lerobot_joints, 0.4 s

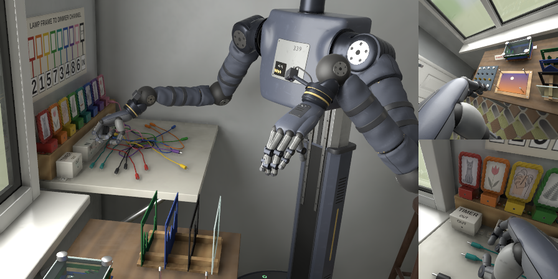R joints -16 38 17 105 35 -45 47, 488 -456 68, 38 33 -86, 76 -64 9, 7, tips 17 31 106, 18 63 108, 7 43 74, -10 40 66, -21 39 59. L joints 17 45 2 139 45 -107 33, 423 291 260, 0 0 -100, -100 0 0, 96, tips 15 12 123, 21 -106 124, 4 -106 125, -13 -107 122, -28 -104 102. Torso joints 754. Base. Camera 1150 934 646, -59 -74 -34, -79 61 5
{"right_j1.pos": -16.0, "right_j2.pos": 37.6, "right_j3.pos": 16.9, "right_j4.pos": 104.8, "right_j5.pos": 34.9, "right_j6.pos": -45.3, "right_j7.pos": 46.9, "right_grip.pos": 7, "right_thumb_x.pos": 17.4, "right_thumb_y.pos": 31.1, "right_thumb_z.pos": 106.2, "right_index_x.pos": 17.7, "right_index_y.pos": 63.4, "right_index_z.pos": 107.7, "right_middle_x.pos": 6.6, "right_middle_y.pos": 43.1, "right_middle_z.pos": 74.2, "right_ring_x.pos": -10.3, "right_ring_y.pos": 40.1, "right_ring_z.pos": 66.2, "right_little_x.pos": -21.1, "right_little_y.pos": 38.9, "right_little_z.pos": 59.4, "left_j1.pos": 17.0, "left_j2.pos": 44.6, "left_j3.pos": 1.9, "left_j4.pos": 139.2, "left_j5.pos": 44.7, "left_j6.pos": -107.2, "left_j7.pos": 32.8, "left_grip.pos": 100, "left_thumb_x.pos": 15.1, "left_thumb_y.pos": 12.0, "left_thumb_z.pos": 123.1, "left_index_x.pos": 21.1, "left_index_y.pos": -105.7, "left_index_z.pos": 124.2, "left_middle_x.pos": 4.0, "left_middle_y.pos": -106.2, "left_middle_z.pos": 125.3, "left_ring_x.pos": -12.5, "left_ring_y.pos": -106.9, "left_ring_z.pos": 121.5, "left_little_x.pos": -28.1, "left_little_y.pos": -104.4, "left_little_z.pos": 102.2, "t1.pos": 754.2, "forward.pos": 0.0, "left.pos": 0.0, "turn_left.pos": 0.0}

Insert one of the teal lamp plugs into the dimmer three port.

{"right_j1.pos": -14.5, "right_j2.pos": 36.3, "right_j3.pos": 12.8, "right_j4.pos": 98.8, "right_j5.pos": 35.9, "right_j6.pos": -39.1, "right_j7.pos": 43.0, "right_grip.pos": 8, "right_thumb_x.pos": 17.5, "right_thumb_y.pos": 31.1, "right_thumb_z.pos": 106.2, "right_index_x.pos": 17.5, "right_index_y.pos": 63.6, "right_index_z.pos": 107.6, "right_middle_x.pos": 6.5, "right_middle_y.pos": 43.2, "right_middle_z.pos": 74.4, "right_ring_x.pos": -10.0, "right_ring_y.pos": 39.8, "right_ring_z.pos": 65.8, "right_little_x.pos": -21.5, "right_little_y.pos": 39.4, "right_little_z.pos": 59.0, "left_j1.pos": 17.0, "left_j2.pos": 44.6, "left_j3.pos": 1.9, "left_j4.pos": 139.2, "left_j5.pos": 44.7, "left_j6.pos": -107.3, "left_j7.pos": 32.8, "left_grip.pos": 100, "left_thumb_x.pos": 15.1, "left_thumb_y.pos": 12.0, "left_thumb_z.pos": 123.1, "left_index_x.pos": 21.1, "left_index_y.pos": -105.7, "left_index_z.pos": 124.2, "left_middle_x.pos": 4.0, "left_middle_y.pos": -106.2, "left_middle_z.pos": 125.3, "left_ring_x.pos": -12.5, "left_ring_y.pos": -106.9, "left_ring_z.pos": 121.5, "left_little_x.pos": -28.1, "left_little_y.pos": -104.4, "left_little_z.pos": 102.2, "t1.pos": 754.3, "forward.pos": 0.1, "left.pos": 0.0, "turn_left.pos": 0.0}
